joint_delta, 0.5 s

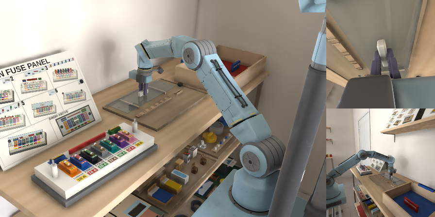R joints 17 49 2 62 -25 82 -129, 683 -177 40, -1 0 -100, 100 2 0, 13. Torso joints 424. Base. Camera -158 892 677, 50 -73 -47, -81 -59 5

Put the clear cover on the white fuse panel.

R461431482533498546508487 T501 B500500500
